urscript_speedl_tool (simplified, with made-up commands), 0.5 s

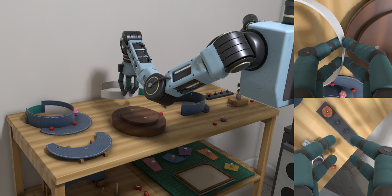R 416 389 1577, -20 93 32, 17 -29 94, 21, tips 19 -19 131, 19 19 131, -19 19 131, -19 -19 131. L -55 467 1344, -4 100 7, 48 8 -88, 0, tips 19 4 129, 19 -7 131, -19 -6 131, -19 5 130. Base. Camera 1365, 2 34 94, 100 -5 0

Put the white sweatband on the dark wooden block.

right: speedl(in_tool([0.000, -0.001, -0.001, 0.00, 0.00, 0.00]), a=5)
right: rq_move(207)
right: set_thumb([0.000, 0.000, 0.000])
right: set_index([0.000, 0.000, 0.000])
right: set_middle([0.000, 0.000, 0.000])
right: set_ring([0.000, 0.000, 0.000])
left: speedl(in_tool([-0.049, 0.211, -0.005, 0.04, 0.09, 1.21]), a=5)
left: rq_move(254)
left: set_thumb([0.000, 0.000, 0.000])
left: set_index([0.000, 0.000, 0.000])
left: set_middle([0.000, 0.000, 0.000])
left: set_ring([0.000, 0.000, 0.000])
set_base([0.000, 0.000, 0.000])
